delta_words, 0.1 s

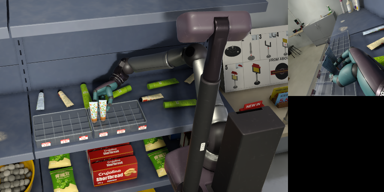R -133 1049 1227, 7 49 -87, -100 2 -7, 13, tips 15 26 124, 15 62 125, 7 45 63, -10 43 56, -22 42 51. Base. Camera 1967, 3 62 78, 100 -4 0

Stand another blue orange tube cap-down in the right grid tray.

R right 0 close 13t501502499i501497500m500500500r500500500l501499501 B500500500
